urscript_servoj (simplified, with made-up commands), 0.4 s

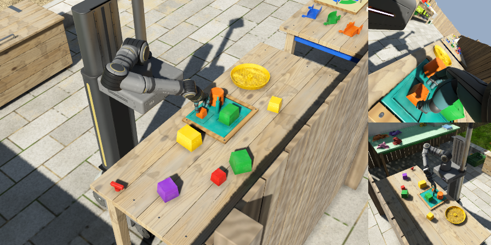R joints 70 75 71 134 -62 36 -48, 330 115 63, 0 1 -100, -1 100 1, 42, tips 12 12 105, 18 67 106, 3 67 106. Torso joints 576. Base. Camera 1181 -1033 1335, -46 56 -69, 78 63 -2
servoj([1.2185, 1.3117, 1.2478, 2.3318, -1.0777, 0.6285, -0.8431])
rq_move(123)
set_thumb([0.012, 0.012, 0.105])
set_index([0.018, 0.067, 0.106])
set_middle([0.003, 0.067, 0.106])
set_torso([0.576])
set_base([0.000, 0.000, 0.0000])

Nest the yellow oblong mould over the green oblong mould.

servoj([1.4883, 1.3651, 1.3937, 2.1966, -0.9065, 0.9269, -1.1062])
rq_move(36)
set_thumb([0.012, -0.002, 0.105])
set_index([0.017, 0.081, 0.106])
set_middle([0.003, 0.081, 0.106])
set_torso([0.575])
set_base([0.000, 0.000, 0.0001])
